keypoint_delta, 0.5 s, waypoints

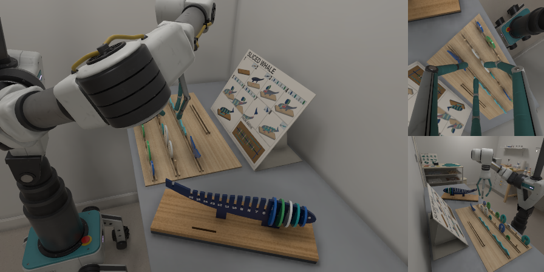R -75 408 684, -2 100 0, -66 -1 75, 46, tips 0 -29 200, 26 15 199, -26 15 200. Base. Camera 1429, 3 59 81, 100 -5 0

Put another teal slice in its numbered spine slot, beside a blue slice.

R374520633505499510500500493i500500500m500500500 B500500500
